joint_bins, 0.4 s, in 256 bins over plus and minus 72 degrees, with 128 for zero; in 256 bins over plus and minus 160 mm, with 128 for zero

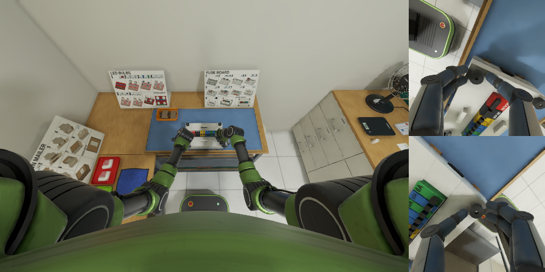R joints -8 5 76 32 -53 125, 521 -117 93, -1 -1 -100, -65 -76 1, 32, tips 0 -25 145, 12 24 146, -12 24 146. L joints -18 4 76 -30 -52 -128, 520 127 91, -1 -1 -100, 93 37 -1, 32, tips 0 25 146, 12 -24 146, -12 -24 146. Torso joints 841. Base. Head 0 63. Camera 96 0 1027, 45 0 -89, 0 -100 0

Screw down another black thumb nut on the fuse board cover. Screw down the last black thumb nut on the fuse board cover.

130 145 106 130 79 57 64 128 128 128 128 128 128 128 128 128 125 144 107 124 78 200 64 128 128 128 128 128 128 128 128 128 128 128 128 128 128 128
